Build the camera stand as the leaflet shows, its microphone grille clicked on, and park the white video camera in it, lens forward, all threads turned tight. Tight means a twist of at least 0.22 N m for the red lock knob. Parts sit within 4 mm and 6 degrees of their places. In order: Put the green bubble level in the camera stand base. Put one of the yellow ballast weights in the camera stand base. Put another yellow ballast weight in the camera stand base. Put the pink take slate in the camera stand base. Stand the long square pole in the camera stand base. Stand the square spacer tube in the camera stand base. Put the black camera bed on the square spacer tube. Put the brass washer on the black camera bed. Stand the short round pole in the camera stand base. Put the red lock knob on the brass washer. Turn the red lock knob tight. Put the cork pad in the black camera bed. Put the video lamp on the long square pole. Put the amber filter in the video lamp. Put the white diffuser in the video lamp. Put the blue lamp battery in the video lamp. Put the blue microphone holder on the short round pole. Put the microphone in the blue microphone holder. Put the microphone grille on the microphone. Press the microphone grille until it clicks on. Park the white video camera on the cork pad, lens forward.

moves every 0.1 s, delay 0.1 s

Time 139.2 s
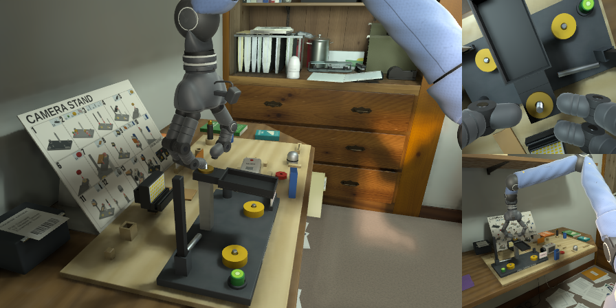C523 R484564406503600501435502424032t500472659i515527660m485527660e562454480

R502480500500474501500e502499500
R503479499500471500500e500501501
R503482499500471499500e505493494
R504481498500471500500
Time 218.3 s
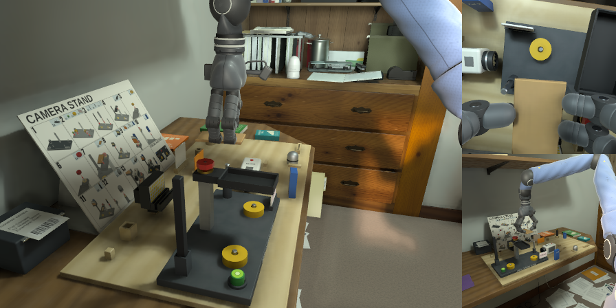C523 R497558421499600501480501402043t500465659i515532660m485531661e580452494

R530500459499504500500
R523510462499504499500
R516517465499504499500e475511494
R508520472499503499500e468520500
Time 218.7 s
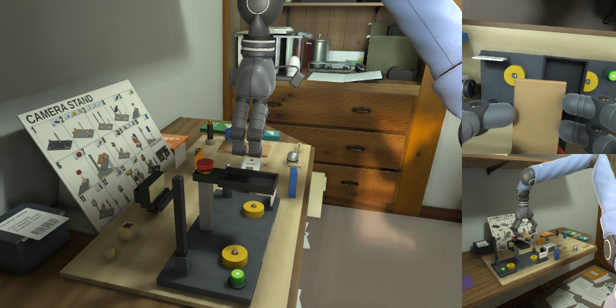C523 R508560404498600501474501403043t500465659i515532660m485531661e578450490

R503518482499503499500e473519501
R502510491
R502502496
hold
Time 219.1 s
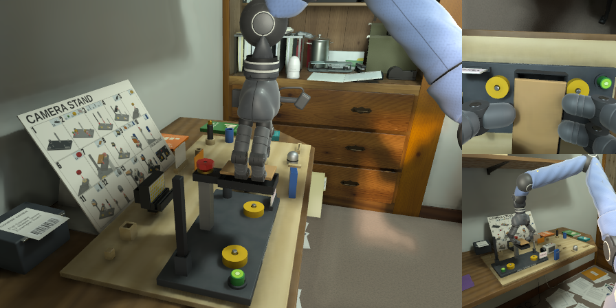C523 R509566398499600501471501404043t500465659i515532660m485531661e569455488

hold
R501502500499499501500
R501505500
R501504500
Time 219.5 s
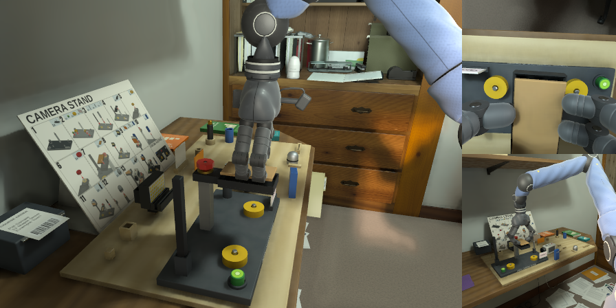C523 R509567397498600500471499404043t500465659i515532660m485531661e569456489

R501502499
R502501499
hold
R501499500
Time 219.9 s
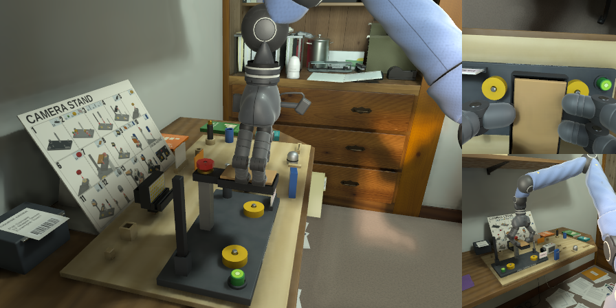C523 R509569397498600500472499404043t500465659i515532660m485531661e568456489

hold
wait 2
Rt500501500i500499500m500498500
R502499500500499500500t500501500i500499500m500499500
Rt500499502i500502500m500502500
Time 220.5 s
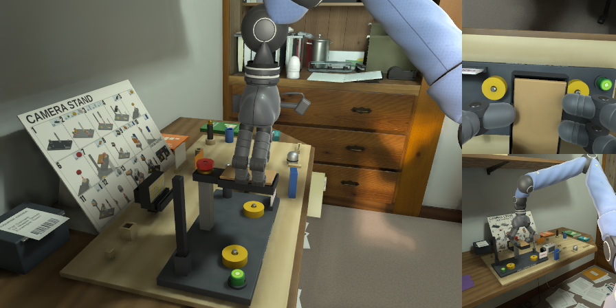C523 R509569397498600500472499404043t500465659i515531660m485531661e568457490

R501498499500501500500t500498504i500503501m500503500
R501497499t500498503i500504502m500504500
R501496500t500499500m500504502
R502495500
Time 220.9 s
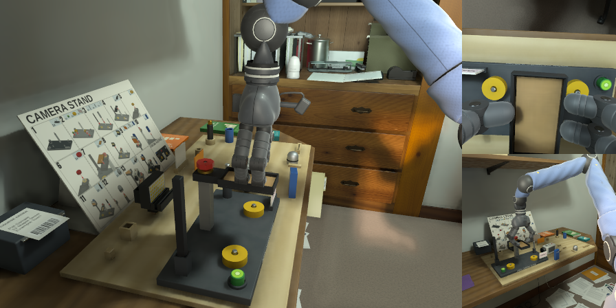C523 R509569397499600500471499404048t500463662i515534661m485534661e568456489

R502494500i500501501m500502501
R501492499
R501490499
R501486500
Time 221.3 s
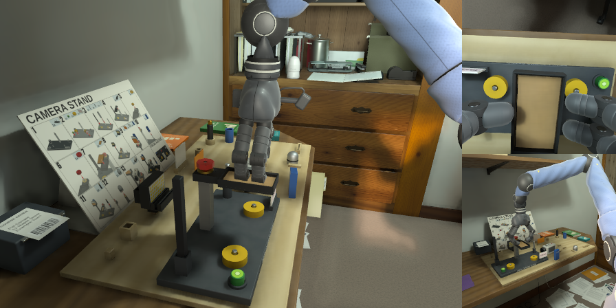C523 R509566397498600500471499404050t500463661i515536662m485536662e569456489

R501483500
R502488500
hold
R501499500
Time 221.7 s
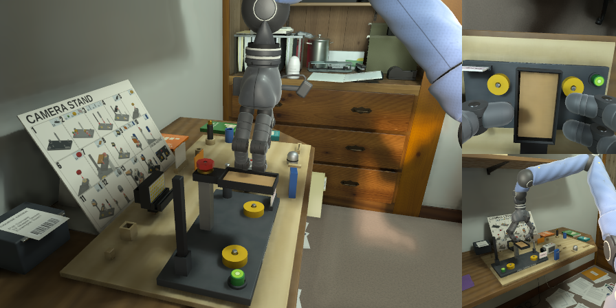C523 R509561397498600500471499404050t500463661i515536662m485536662e571454489

hold
Rt500499500i500501500
Rt500493506i500507506m500507506
Rt500477515i500524515m500523515
Rt500463517i500536516m500536516
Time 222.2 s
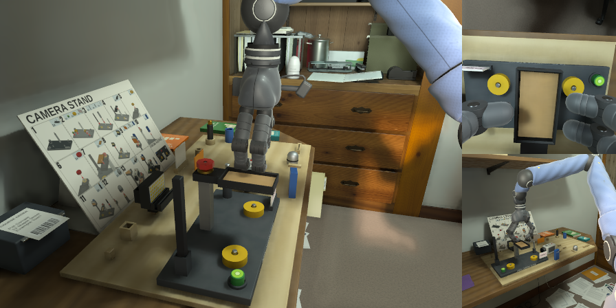C523 R509561397499600500471499404054t500461662i515537664m485538664e571454489

Rt500458510i500540510m500540510
hold
Rt500482497i500514499m500515499
Ri500508499m500508499
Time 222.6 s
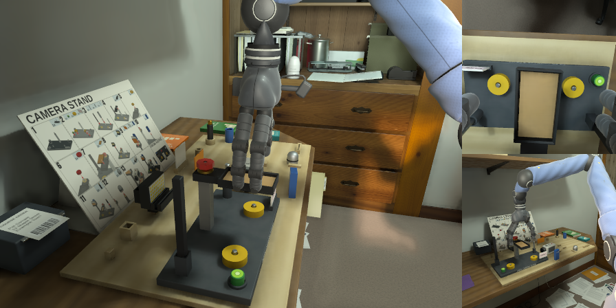C523 R509561397499600500471499404144t500416679i515582680m485582680e571454489

Ri500506499m500505499
Rt500501500i500500499m500500499
R500496503500497500500t500514500i500489499m500490499
R498492507500494500500t500513500m500489499
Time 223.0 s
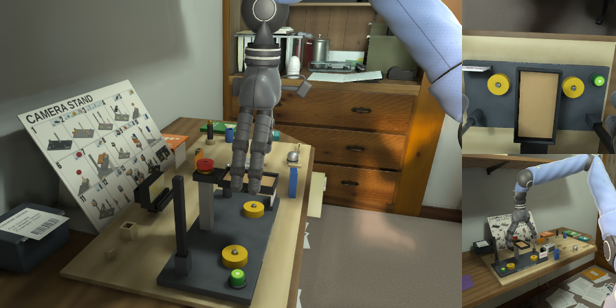C523 R509561397499600500471499404152t500409676i515589678m485589679e571454489

R496489512500491501500t500511499i500489499m500489499
R494487516500488501500t500506500i500488500m500489500
R492486518500486500500t500506500i500487500m500488500
R491487518500486500500t500505500i500487500m500488500
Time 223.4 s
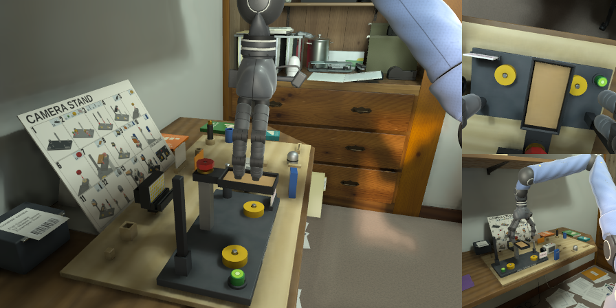C523 R507558403498600499484499401128t500424677i515574678m485575678e575453491

R490489518500487500500t500506500i500487500m500488500
R488490518500487500500t500507500i500487500m500488500
R487492518501486500500t500508500i500487500m500488500
R487493518501486500500t500509500i500487500m500488500
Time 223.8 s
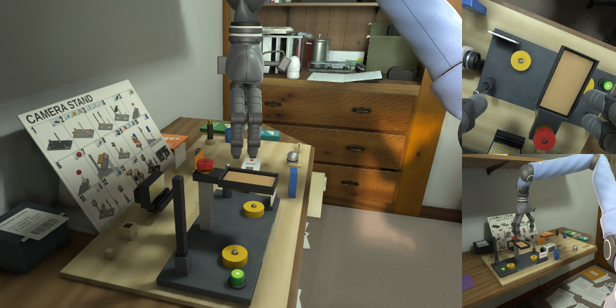C523 R502553411499600498506498400105t500431677i515558678m485560678e578452493

R485494517500487501500t500509500i500488500m500488500
R484496518500487501500t500509500i500488500m500488500
R483498517501487500500t500510500i500488500m500488500
R482500515501486500500t500510500i500488500m500488500
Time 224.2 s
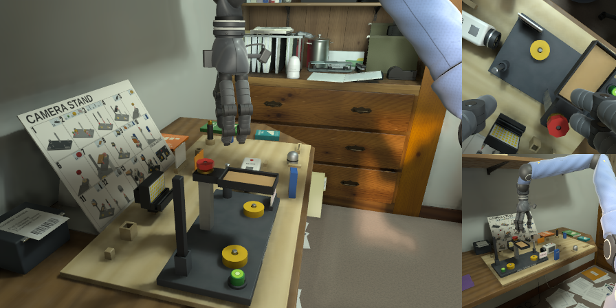C523 R495551419500600497526498404079t500442677i515543678m485545678e580451493

R482502514500486501500t500511500i500495500m500489500
R482503513500487501500t500512500i500495500m500495500
R481504513501487500500t500512500m500496500
R480506511501486500500t500512500
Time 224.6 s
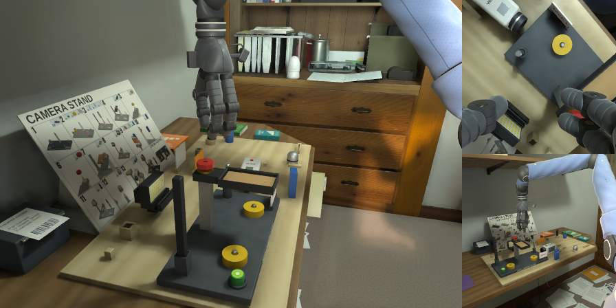C523 R486553425501600497546497411055t500455677i515533678m485533678e578450490

R479508509500487501500t500505499i500496499m500495499
R479508508500487501500t500502500i500500501m500499500
R481509506500487501500t500504499i500498500m500498500e482508494
R480511504500486501500t500513497i500492498m500492498e477515499
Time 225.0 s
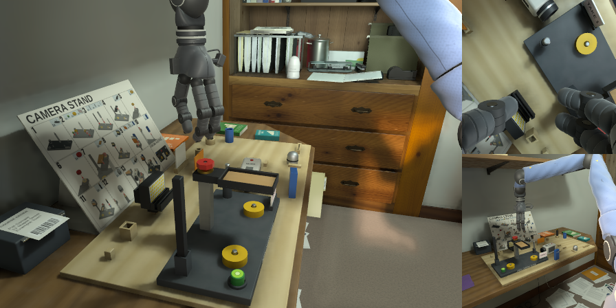C523 R476556430502600498563497423042t500465676i515530678m485529678e572450485

R480513503500486500500t500501500i500500499m500501500e477515497
R480513501500487500500t500499501i500503501e479510491
R481513499500487501500
R483513497500487501500
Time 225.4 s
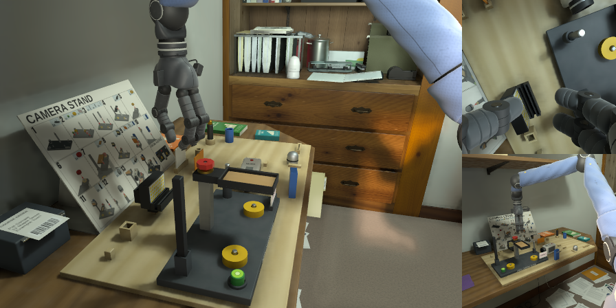C523 R467563431503600498578497438036t500469676i515528677m485528677e564455483

R483514496500486501500e479510490
R483515494500486501500e476517495
R483516493500487501500e476517494
R484516492500487501500e479512488
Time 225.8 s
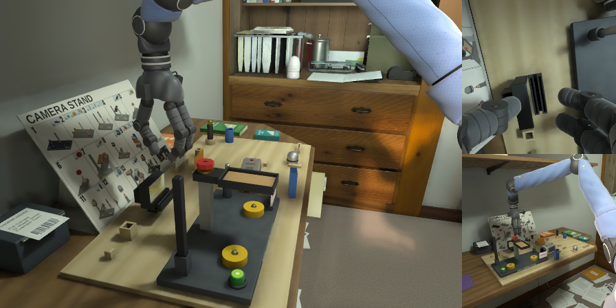C523 R458569429503600499589497455040t500468677i515531678m485530678e556458478

R487512492500488501500e483507486
R490509493500490501500e486506488
R494510495500493501500
R499513498
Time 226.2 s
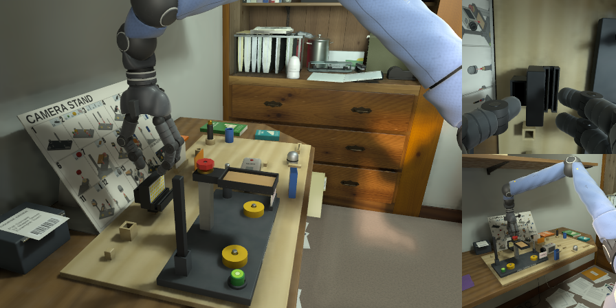C523 R452576426503600500596497472040t500468677i515531678m485530678e549461472

R502513500
R502513500
R501510499
R501507499
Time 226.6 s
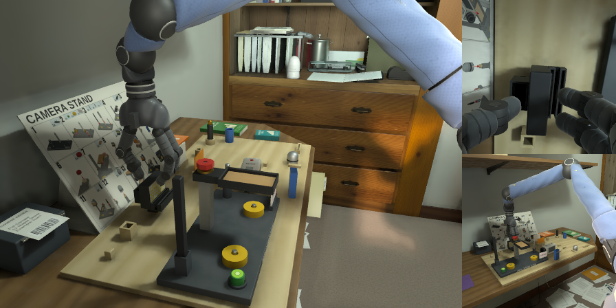C523 R451582425503600500597497475040t500468677i515531678m485530678e547463473

R501504500
R502503500
R502501500
hold
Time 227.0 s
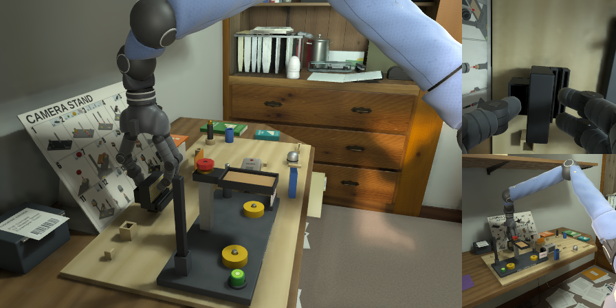C523 R451586425503600500597497475040t500468677i515531678m485530678e546465474

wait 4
R502498500
hold
hold
R501498500t500502500i500498500m500499501
R500498500500500499500t500505500i500494500m500496501
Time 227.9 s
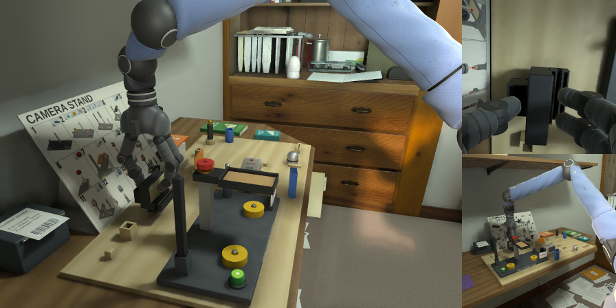C523 R451586425503600499597497475039t500468677i515531678m485530678e546465474

Rt500505500m500495500
Rt500505500i500494500m500494500
Rt500505500i500494500m500494500
Rt500505500i500494500m500495500
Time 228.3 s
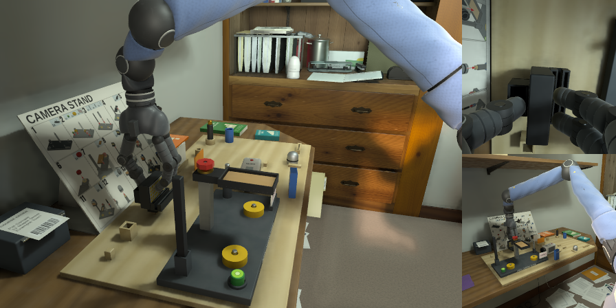C523 R451586425504600499597496475028t500474677i515524678m485525678e546465473

Rt500505500i500494500m500494500
Rt500500499i500499500m500494500
Rt500506498i500494498m500495498
Rt500518493i500486494m500487495
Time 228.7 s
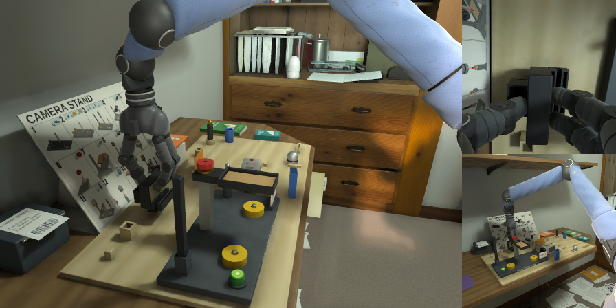C523 R451586425504600499597496475022t500476677i515521679m485520679e546465473

R501496500t500529487i500478491m500480491
R501492500t500531484i500476489m500477490
R502487500t500531485i500475490
R502483499i500475489
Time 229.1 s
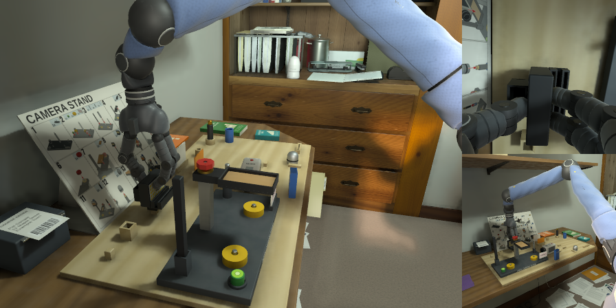C523 R451584426504600499597496475018t500479676i515520678m485520678e546465473

R501481499
R502481500
R511480504
R522478508501501500500
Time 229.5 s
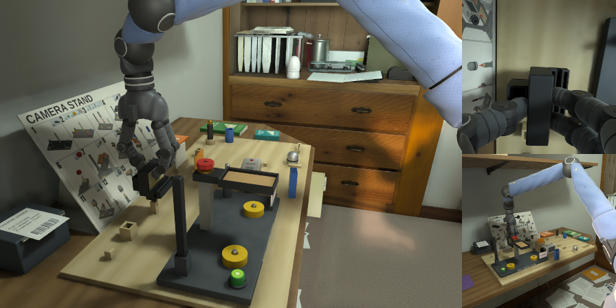C523 R452577426503600499597497475018t500479676i515520678m485520678e548461472

R532472511
R538466510500499500500
R540464506
R541464501500499499500
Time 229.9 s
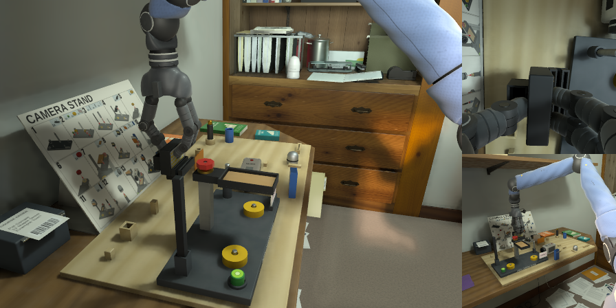C523 R466565430502600499597497475018t500479676i515520678m485520678e560455480

R539464493500498499500
R537463485
R532464475501498499500
R526467467500498499500
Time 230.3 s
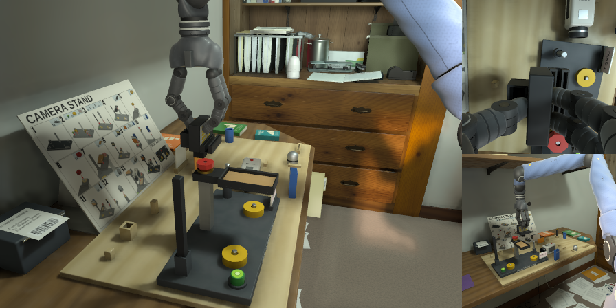C523 R482550427502600499597498477018t500479676i515520678m485520678e575448484

R519471459500498499500
R512475455
R504479451
R497483449
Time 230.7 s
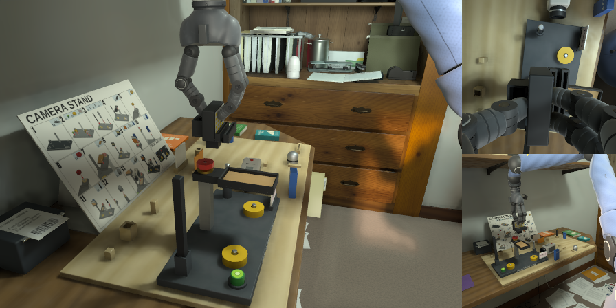C523 R488538409503600500598497479018t500479676i515520678m485520678e579441476

R492488449e473502471
R487491450499501500500e466509473
R482496452499503500500e466509470
R480498454499503500500e465512469
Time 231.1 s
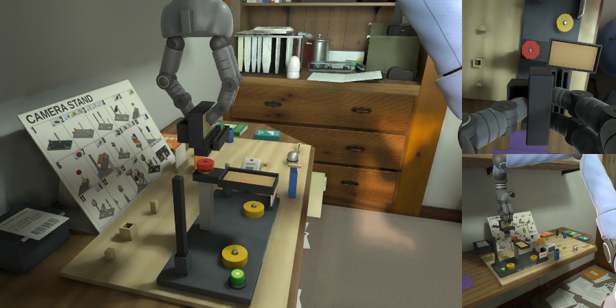C523 R484534387503600500597497477018t500479676i515520678m485520678e569440461

R482499462499503500500e466515476
R486500473499503500500e472516484
R493499486e483511493
hold
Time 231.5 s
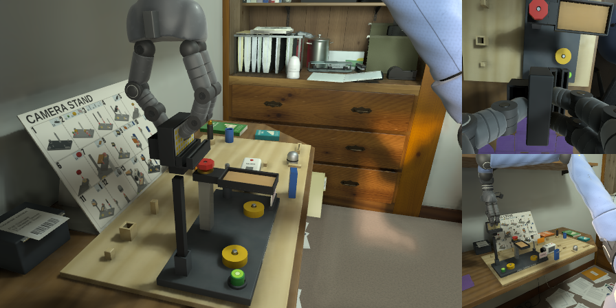C523 R476535372504600500596496473018t500479676i515520678m485520678e556444449

hold
hold
hold
R501499499
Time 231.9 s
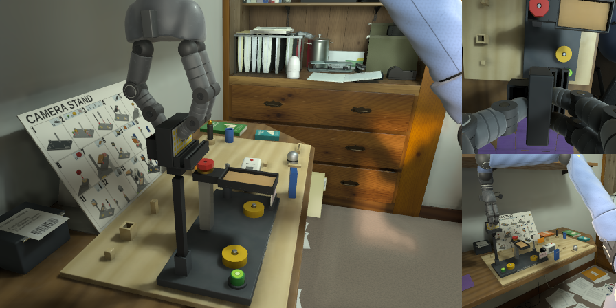C523 R476534371503600499596496473018t500479676i515520678m485520678e555445449

R501499499
hold
hold
R502500500
R502501500499501500500
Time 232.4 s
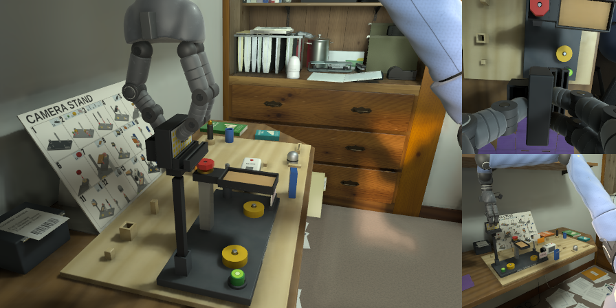C523 R476535371504600499596496473018t500479676i515520678m485520678e555445449

R502502500
R502501500
R502501499t500529486m500476490
R501502499
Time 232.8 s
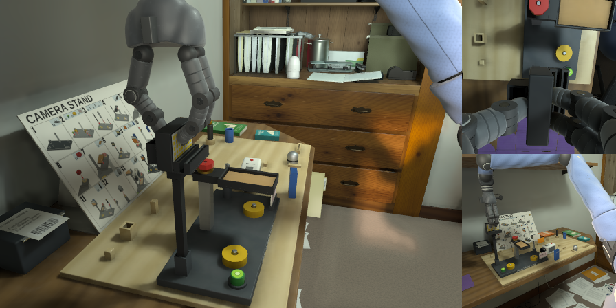C523 R476536371504600498596496472018t500479676i515520678m485520678e554446450

R501504500
R502504500
R502506500
R502507500
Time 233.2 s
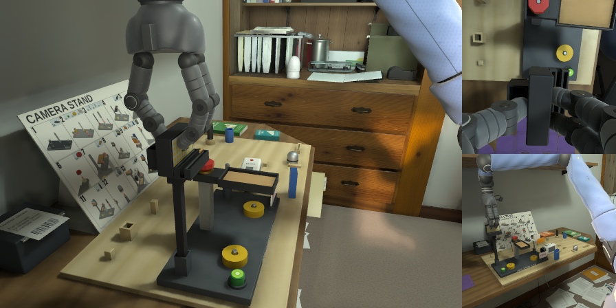C523 R476539371504600498596496472018t500479676i515520678m485520678e554447451

R501507499
R501505499
R502503500
R502502500
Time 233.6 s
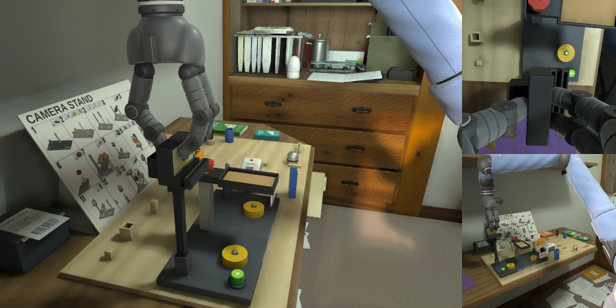C523 R476542371504600498596496472018t500479676i515520678m485520678e552449452

hold
R501498500
hold
hold
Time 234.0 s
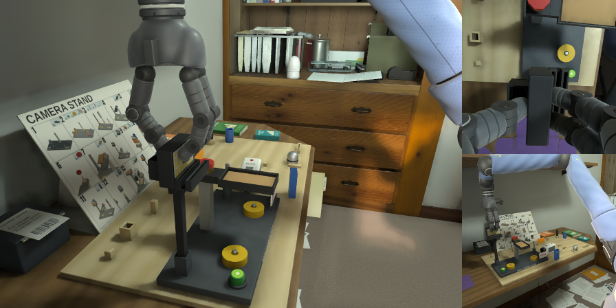C523 R476543371504600498596496472018t500479676i515520678m485520678e552449453

hold
Rt500515494i500487495m500487495
R502498500500499500500t500501500i500499500m500499500
Rt500499500i500501500m500501500
R502498499500500500500t500498500i500503500m500503500
R501498499t500497500i500503500m500503500
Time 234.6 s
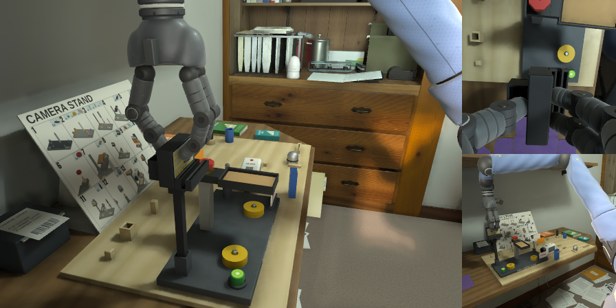C523 R476543371504600498596496473022t500477676i515521678m485521678e552449453

R501496500t500494500i500507500m500507500
R502492500t500494500
R502488500t500496500
R502484499
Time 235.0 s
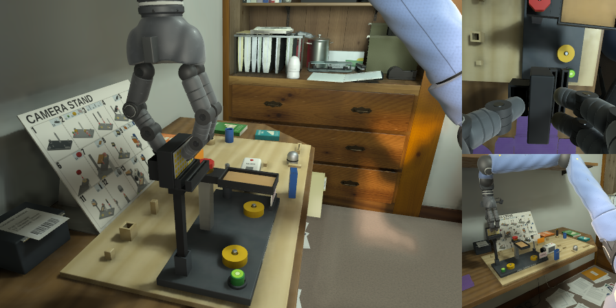C523 R476541371504600498596496473033t500471676i515527678m485527678e552448452

R503482499
R512481500501499500500
R521482503501498500500
R527483508500497500500
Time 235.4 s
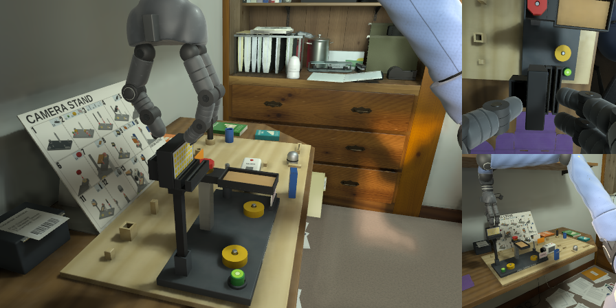C523 R478535371504600499596496473036t500470676i515529678m485529678e556445450

R528487514500497500500e519493519
R526493523500498500500e523492521
R521500530500498500500e519497526
R516507538500499499500
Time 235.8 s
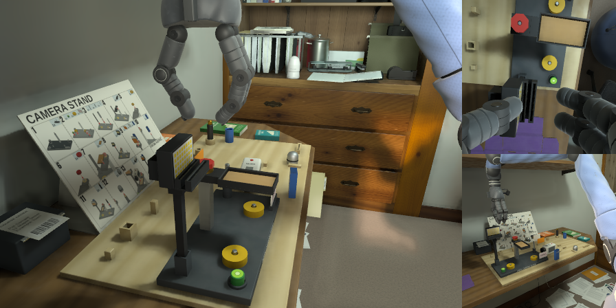C523 R489530378503600499597496477036t500470676i515529678m485529678e566441459

R512514544
R507518547
R504520546501501500500e514506528
R501521546501502500500e515505524
